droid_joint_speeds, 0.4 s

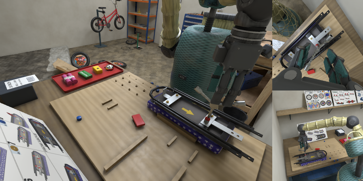R joints 147 -11 61 79 -24 -76 120, 573 332 192, 0 1 -100, 82 58 1, 54. Torso joints 404. Camera 978 428 415, -55 -62 -56, -77 64 5

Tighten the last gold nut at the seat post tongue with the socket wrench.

[-0.31, 0.13, 0.42, -0.07, -0.48, -0.27, -1.72, 0.52, -0.001]
